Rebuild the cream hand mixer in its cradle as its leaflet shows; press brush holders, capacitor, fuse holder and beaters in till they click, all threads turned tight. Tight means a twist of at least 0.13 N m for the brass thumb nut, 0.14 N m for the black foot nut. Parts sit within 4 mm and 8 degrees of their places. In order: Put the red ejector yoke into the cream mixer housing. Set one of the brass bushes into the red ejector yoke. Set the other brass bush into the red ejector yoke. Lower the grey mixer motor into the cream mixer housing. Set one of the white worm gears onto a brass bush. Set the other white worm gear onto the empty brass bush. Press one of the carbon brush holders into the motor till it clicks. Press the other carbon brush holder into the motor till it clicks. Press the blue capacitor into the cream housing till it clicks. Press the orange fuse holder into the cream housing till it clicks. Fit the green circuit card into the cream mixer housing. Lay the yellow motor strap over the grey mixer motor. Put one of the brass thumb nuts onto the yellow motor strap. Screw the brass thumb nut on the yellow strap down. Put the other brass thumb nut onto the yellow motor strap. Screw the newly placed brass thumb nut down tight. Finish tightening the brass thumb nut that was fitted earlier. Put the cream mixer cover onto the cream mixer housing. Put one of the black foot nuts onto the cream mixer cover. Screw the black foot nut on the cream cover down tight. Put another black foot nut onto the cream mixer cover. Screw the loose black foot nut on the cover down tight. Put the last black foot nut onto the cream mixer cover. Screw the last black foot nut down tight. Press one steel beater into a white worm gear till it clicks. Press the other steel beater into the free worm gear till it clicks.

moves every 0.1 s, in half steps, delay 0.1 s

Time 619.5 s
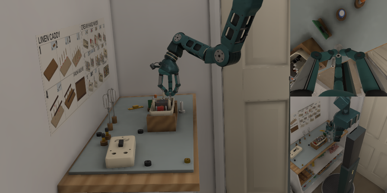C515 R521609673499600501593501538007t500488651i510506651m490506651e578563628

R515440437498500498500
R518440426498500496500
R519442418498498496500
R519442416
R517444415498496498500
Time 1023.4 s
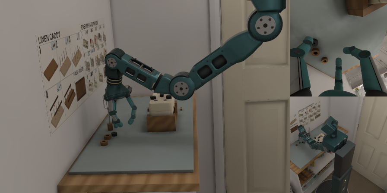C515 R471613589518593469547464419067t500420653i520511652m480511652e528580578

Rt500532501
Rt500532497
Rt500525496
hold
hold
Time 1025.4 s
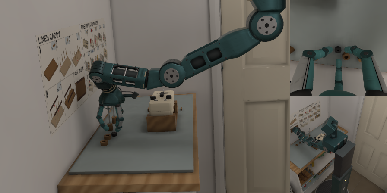C515 R460621599497600499455498411038t500472653i523514652m477513652e519567574

R500504502
hold
hold
R500514500t500503500i498499500m502499500
R500528500t500505500i496498500m504497500
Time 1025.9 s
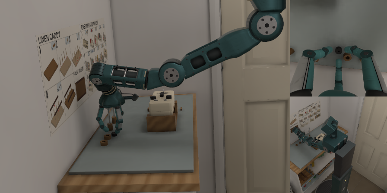C515 R460622600496600500454498411038t500472653i523514652m477513652e519567574

R500524500t500505500
R500510500t500505500i496498500m504497500
Rt500505500i496497500m504497500
Rt500505500m504497500
Rt500505500i495497500m505497500
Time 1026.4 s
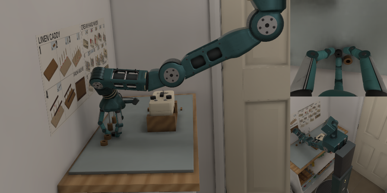C515 R460626599497600500454498411025t500480653i519511653m482510653e519567574

R498504502t500505500i495497500m505497500
Rt500505500i495497500m505497500
Rt500505500i494496499m505497500
Rt500502499i495497497m503498498
R498504502t500505497i490494495m507496495
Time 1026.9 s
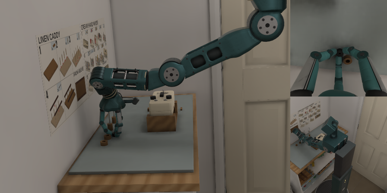C515 R460626599497600499454498411017t500485653i518511654m487508654e519566574

R498498502t500508495i486492492m511494492
R500490502
R502490500m510494495
Ri488493494
R500498500
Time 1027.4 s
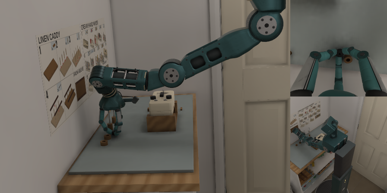C515 R460625600497600500454498411015t500486652i517510653m488507652e519567574

hold
hold
hold
R500492500e500492500
R500478500e500478500
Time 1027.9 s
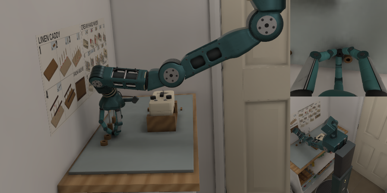C515 R460624600497600500454498411015t500486652i517510653m488507652e519567574

R500464500e500466500
R500454500e500462500
R502452498e500462500
R500454498e500460500
R500460500e500460500
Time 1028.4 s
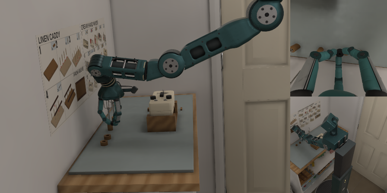C515 R460613600496600500454498411015t500486652i517510653m488507652e519558574

R500464500e500460500
R500460500e500460500
R500460500e500462500
R500462500e500464500
R502464500e500464500
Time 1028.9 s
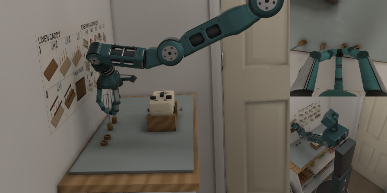C515 R460603600497600500454498411015t500486652i517510653m488507652e519548574

R500462500e500460500
R500466500e500460500
R500474500e500462500
Re500478500
hold
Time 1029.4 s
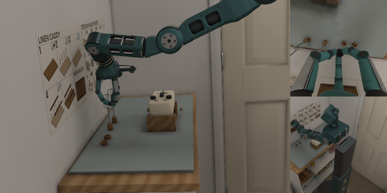C515 R460594600497600500454498411015t500486652i517510653m488507652e519537574

hold
hold
hold
R518496516500498500500
R540492537500496500500
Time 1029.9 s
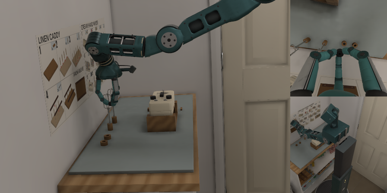C515 R460594600497600500454498411015t500486652i517510653m488507652e519537574

R560492555500492500500m511495495
R572488564500488500500m511495495
R575488568500486498500m511495495
R575488568500484498500m511495494
R573488568500482498500m511496494
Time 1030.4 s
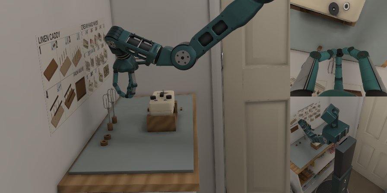C515 R477592616497600500463498407015t500486652i517510653m488507652e531554581

R573488566500482498500m511496494
R575488568500484498500m510496495
R575488568500484498500m510496495
R573488568500484498500m511496495
R573488566500486498500m511496495
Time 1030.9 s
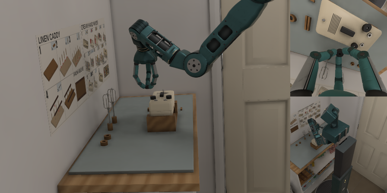C515 R497588634498600499479498402015t500486652i517510653m488507652e544563589

R570492564500488498500m511496495
R562496557502490500500m511496495
R540506537m511496495
R518514516m511496494
Rm511496494
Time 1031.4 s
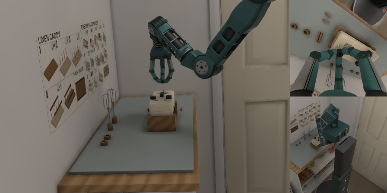C515 R512588648498600499487499401015t500486652i517510653m488507652e553566596

R500504498m511496494
Rm511496495
R500500500m511496495
R500504502498500498500m511496495
R496520504496500496500m511496495
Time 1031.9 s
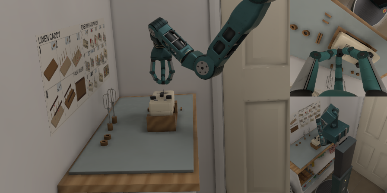C515 R512589648498600499487499401015t500486652i517510653m488507652e554567596

R494534503497498494500m511496495
R494530501m511496495
R498518502500500498500m511496495
R500510500m511496495
R500508500m511496495
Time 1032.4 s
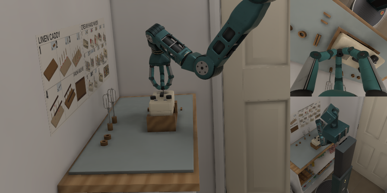C515 R511595649502600497487498401015t500486652i517510653m488507652e554567596

R500508500m511496495
R500506500m511496495
R500504500m511496495
R500504500m511496495
Rm511497495
Rm511497495
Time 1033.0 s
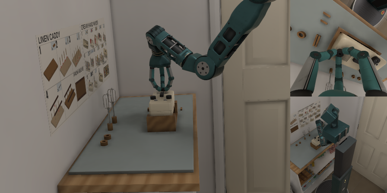C515 R512597649502600498487498401015t500486652i517510653m488507652e555568595

Rm511497495
Rm511497495
Rt500505497i490494495m508497496
R500502500t500502499i497498499m503499499
R500500500t500499500i501500500m499500500
R500498500t500499500i501501500m499501500
R500496500t500498500i501501500m498501500
R500488500t500498500i502501500m498501500
R500480498t500498500m498501500
R500484498t500498500m498501500
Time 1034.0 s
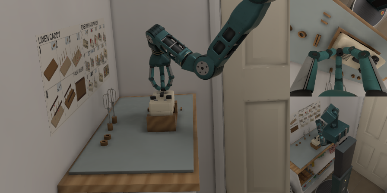C515 R512595649502600498487498401021t500483652i520511653m485508652e554567596

R500494500t500498500i499500499m498501500
Rt500498500i498499499m498501500
hold
R500500500500496500500t500502500i497499500m502499500
R502496498502472502500t500504500i496498500m504498500
R506494497504448504500i496498500
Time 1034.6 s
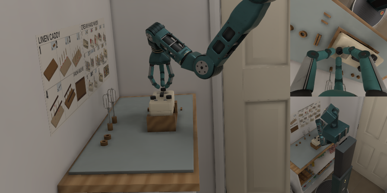C515 R512594649502600498488498401023t500481652i518511652m483510652e554567596

R506494497504436504500t500504500i496498500m504498500
R502498498502434502500t500504500i496498500m504498500
R500500500500434500500t500504500i496498500m504498500
R500502500498438500500t500504500i496497500m504497500
R500502500500460502500t500504500i496497500m505497500
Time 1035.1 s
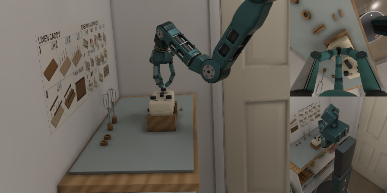C515 R512593648501600500543500410010t500487652i513508653m489506653e560571595

R500500500500486502500t500504501i496497500
Rt500504501i495497500m505497500
Rt500505500i495497500
R500502500t500497499i501501499m498501499
R500508500t500495499i504502499m495503499
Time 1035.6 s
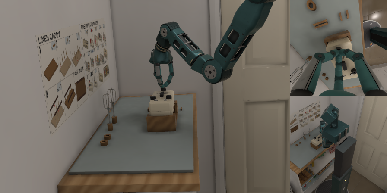C515 R512593648500600500558500419000t500492654i508505653m493504654e562572595

R500516500500508500500t500495499
R500516500500550500500
R500516498498594498500
R498516498498618498500i504502502m496502502
R498514500500622498500
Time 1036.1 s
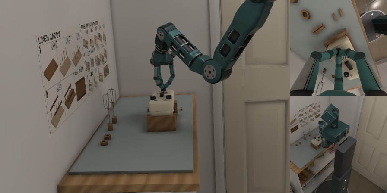C515 R513594648499600499527500404005t500487653i509505651m491505651e560571594

R498510500500622498500i505503503m495503503
R498506502500606498500i506503503m494504503
R498500502500524498500i506504504
R498494500500434498500i506504504m493504504
R500496498500388498500i505503503m497501501
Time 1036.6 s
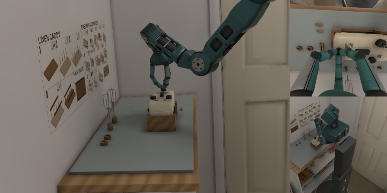C515 R512594649499600500448499415009t500487652i511506652m488507652e551564597

R502500498500380500500m502499499
R502506500500380502500i498499499
R502510500500396502500i497498498
R500512502502478502500
R498514500500568500500m501499500
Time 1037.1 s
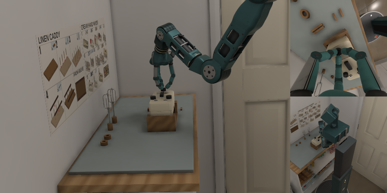C515 R513594648501600499546499411012t500487652i514508654m487507653e561571595

R498514498498612500500
R498512498500622500500t500498501
R500508500500624498500t500498501i499499500m501499500
R500504500498608498500
R500498500498524498500
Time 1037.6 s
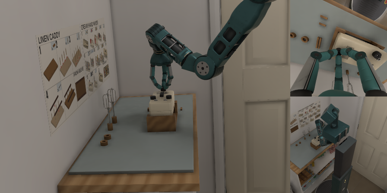C515 R512595648499600500461500408011t500488652i513507653m488507653e553566596

R500492500500434498500t500497502
R502494500500390500500i498499499
R502498498500380500500t500500501
R502506498500380500500t500501499i500500499
R500512500502396502500t500502499i501500500
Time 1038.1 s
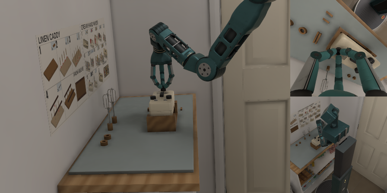C515 R512594648500600499508499400011t500485654i511506652m489506652e557569595

R500512502502480502500
R502514500500570500500m499501500
R500514500498612500500
R500512502498622498500
R500508502498624498500i500500501
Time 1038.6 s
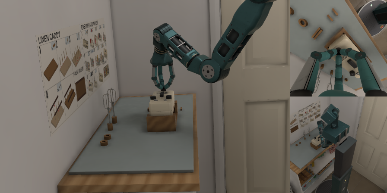C515 R512595648499600500506500400010t500486653i512507652m489506651e558570594

R500504502500608498500m499501502
R500498500500526496500
R500492500500436498500
R502494498500392500500
R504498498500382500500m501500500
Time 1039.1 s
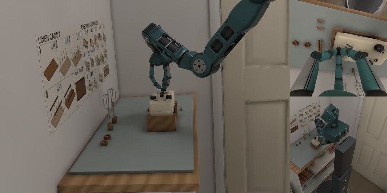C515 R512594648500600499465499406011t500487653i512507653m488507653e552566596

R504506500500380500500m501500499
R502512502502396500500
R500514502502480500500
R500514500500568500500
R498514500498612500500
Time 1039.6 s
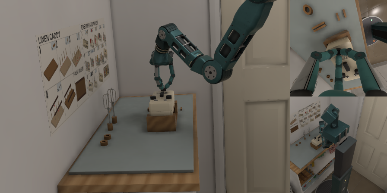C515 R512594648500600500544500410010t500487653i512507653m488507652e561572594

R498512500498622500500
R498508502498626498500
R500504502500608496500
R500498502500526496500
R500492500500436498500i500500499
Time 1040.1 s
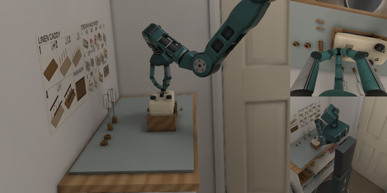C515 R512595648499600499446499416011t500487653i512507653m488507652e551564597

R502494498500392500500
R504498498500382500500i499500499
R504506500500380500500
R502512500502396502500
R500514500500480502500
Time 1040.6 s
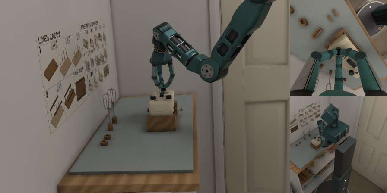C515 R512594648501600499530499405010t500487653i512507652m488507652e559571594

R500514500498568500500i500500501
R498514498498612498500
R498512498500622498500
R498508500500624498500t500499500
R498504500498608498500
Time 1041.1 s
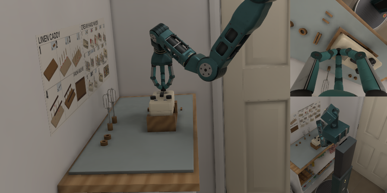C515 R513595648499600500484500401010t500487653i511506652m488507652e555568595

R498498500500526498500
R498494500500436498500m501499500
R500494498500392498500
R504496498500390500500
R504498500502430500500
